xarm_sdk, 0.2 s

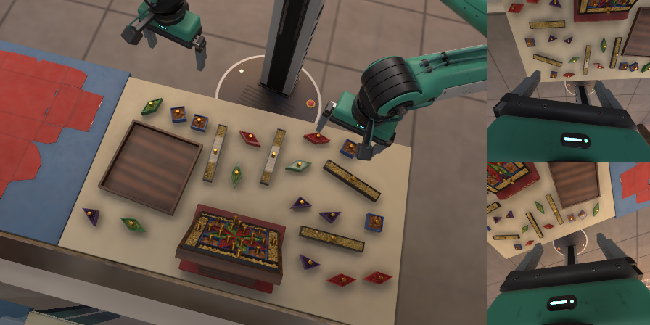R 572 -82 480, 0 0 -100, 0 -100 0, 110. L 567 326 453, 0 0 -100, 0 -100 0, 110. Base. Camera 951 236 1139, -32 -11 -94, -46 89 5
right.set_servo_cartesian([572.2, -81.8, 480.1, 179.9, 0.1, 0.0])
right.set_gripper_position(850)
left.set_servo_cartesian([567.0, 326.2, 452.6, 179.9, 0.1, 0.0])
left.set_gripper_position(850)
base.move(0.0, 0.0, 0.0)

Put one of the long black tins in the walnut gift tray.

right.set_servo_cartesian([572.3, -81.6, 480.4, 180.0, 0.1, 0.0])
left.set_servo_cartesian([567.1, 326.3, 452.9, 180.0, 0.1, 0.0])
base.move(42.8, -26.7, 1.6)
